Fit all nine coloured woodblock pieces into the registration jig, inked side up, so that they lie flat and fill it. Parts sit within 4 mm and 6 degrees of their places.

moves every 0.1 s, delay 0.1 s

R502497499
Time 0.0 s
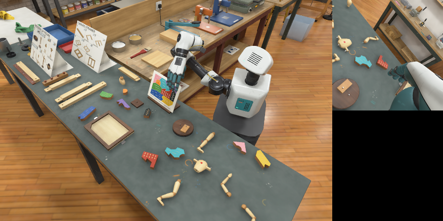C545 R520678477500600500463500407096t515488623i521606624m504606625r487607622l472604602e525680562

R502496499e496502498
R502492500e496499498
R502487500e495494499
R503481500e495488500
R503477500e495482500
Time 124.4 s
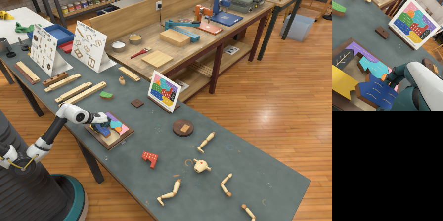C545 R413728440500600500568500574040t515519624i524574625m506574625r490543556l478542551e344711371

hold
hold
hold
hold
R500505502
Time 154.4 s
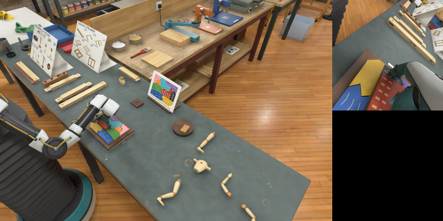C545 R410742460501600503426499567078t514502625i523595626m507595625r490543556l478542551e378698386

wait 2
R499500500t500510501i500495501m500495500
R499501500t501500500i500499500m500499500
Rt500498500i500502500m500502500
Rt500496500i500504500m500504500
Rt500494500i500506500m500506500r500499502l500499501
R499499500t500497500i500502500m500503500l500500503
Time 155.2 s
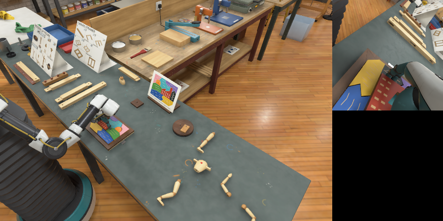C545 R410742460502600503426499567084t514498625i524598626m507597625r490543556l478542551e378698386

R499492500t501489498i500506499m499511500r500498506l500499503
R499481500t501489497m499511500r500499504
R504464498t500493498m500506500l501497504
R510452496499500500500t500499500m500500501r500500502l501498503
R516446494498500501500m500498501l501499503
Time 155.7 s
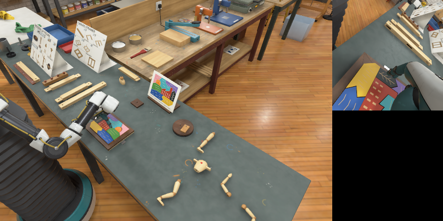C545 R411733459502600502426500567096t515486622i524605625m506608625r490541561l478539556e380695384

R517447494t500502501m500498500r500500502
R512457496499500501500r500500502l500500502
R504469498r500500502
R499483500r500500502
hold
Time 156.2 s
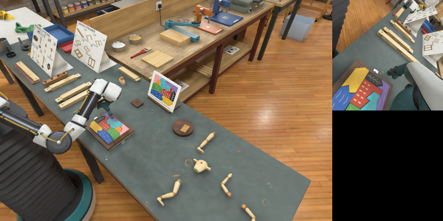C545 R417713457500600501426500567096t515488623i524605625m506606625r490541565l479539559e390684383

Rr500499501
hold
hold
hold
hold
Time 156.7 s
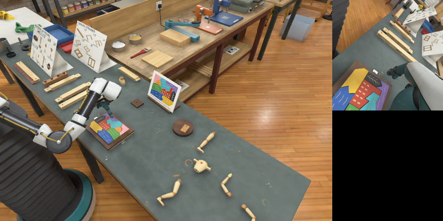C545 R417713457500600501426500567096t515488623i524605625m506606625r490540566l479539559e390683383

hold
hold
hold
hold
hold
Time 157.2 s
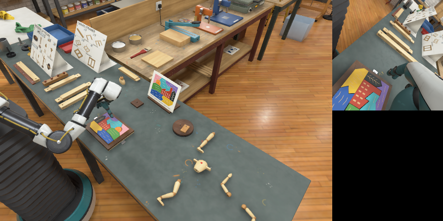C545 R417713457500600501426500567096t515488623i524605625m506606625r490540566l479539559e390683383

done
